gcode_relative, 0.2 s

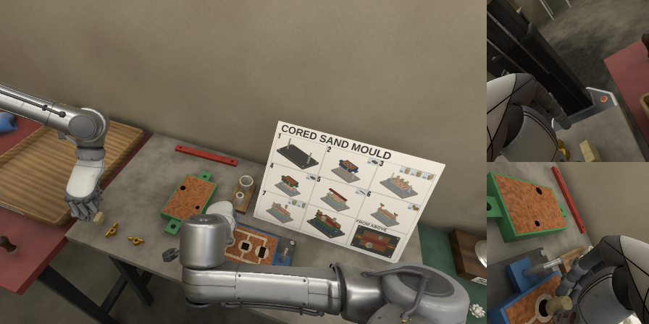R 506 -121 84, 14 -32 -94, 91 41 0, 13, tips 16 36 134, 26 65 135, 6 65 135, -11 46 60. L 452 249 75, 0 0 -100, 98 21 0, 27, tips 14 -21 134, 17 -81 135, 6 -47 81, -11 -44 72. Base. Camera 198 -219 707, 66 17 -73, 32 -94 7

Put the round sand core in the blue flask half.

T1 G91 G1 X0.3 Y-0.3 Z-1.8 A0.0 B0.0 C0.0 S0.5
T2 G91 G1 X0.0 Y0.0 Z0.0 A0.0 B0.0 C0.0 S26.8
